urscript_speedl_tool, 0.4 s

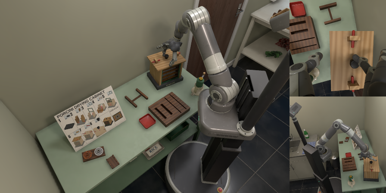R 160 1072 1254, -29 96 -5, -38 -6 92, 94, tips 0 -60 176, 30 125 157, 0 58 178, -30 125 157. Base. Camera 1357, -1 77 64, 100 1 0

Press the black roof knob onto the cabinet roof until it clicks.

speedl(in_tool([0.005, 0.011, 0.041, 0.18, 0.00, -0.12]), a=5)
rq_move(95)
set_thumb([0.000, 0.000, 0.000])
set_index([0.000, 0.000, 0.000])
set_middle([0.000, 0.000, 0.000])
set_ring([0.000, 0.000, 0.000])
set_base([0.000, 0.000, 0.000])
